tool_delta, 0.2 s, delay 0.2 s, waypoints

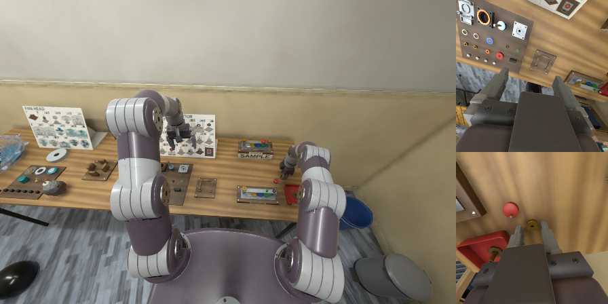R 351 828 506, 0 100 0, 13 0 99, 38. L -216 556 504, 0 100 0, 100 0 9, 94. Base. Camera 861, 0 77 64, 100 0 0

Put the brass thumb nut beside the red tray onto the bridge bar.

R500500516500500501500 L500500500 B501500501
